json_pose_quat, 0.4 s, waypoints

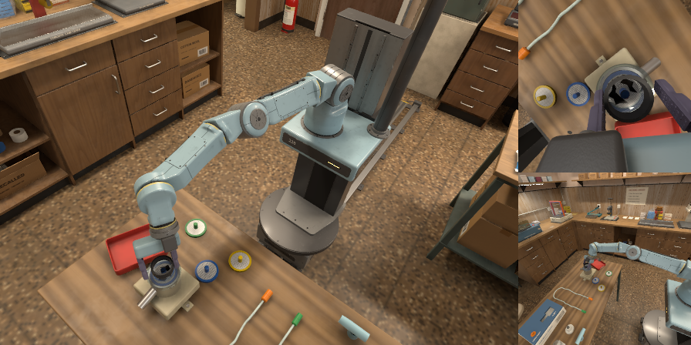R 829 15 925, 23 44 -87, 90 -44 1, 64. Base. Camera 1064 380 1706, -58 -37 -72, -61 79 9
{"arm": {"position": [0.829, 0.015, 0.925], "rotation": [0.133, -0.818, -0.514, -0.221], "gripper": 0.064}, "base": [0.000, 0.000, 0.000]}

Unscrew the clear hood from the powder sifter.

{"arm": {"position": [0.829, 0.021, 0.925], "rotation": [0.115, -0.860, -0.438, -0.233], "gripper": 0.065}}
